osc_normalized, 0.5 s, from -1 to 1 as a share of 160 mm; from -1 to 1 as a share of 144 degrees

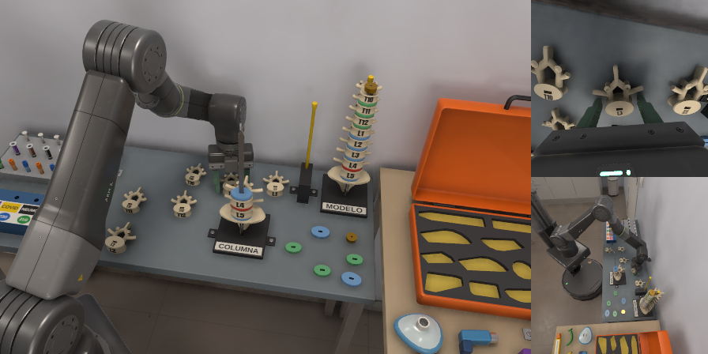R 594 203 16, -10 -14 -98, 81 -58 0, 63. Base. Camera 110 -445 903, 47 50 -72, 75 -66 3

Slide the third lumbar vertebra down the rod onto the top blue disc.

[-0.003, -0.003, 0.008, 0.000, 0.000, 0.000, 0.20, 0.000, 0.000, 0.000]
